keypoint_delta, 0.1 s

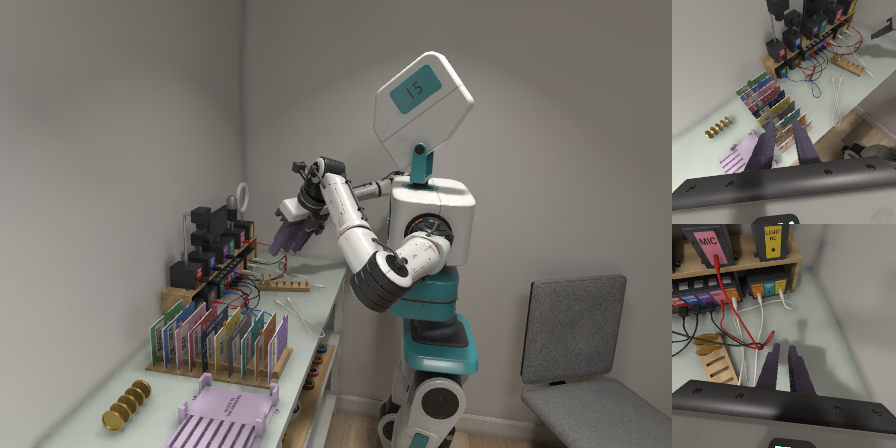R -125 653 1795, -46 84 29, 53 0 85, 16. L -117 398 1088, -43 82 38, 67 0 75, 30. Base. Camera 767, 2 29 96, 100 -5 0

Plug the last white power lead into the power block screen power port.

R513498448507504506520504509 L500500500 B500500500
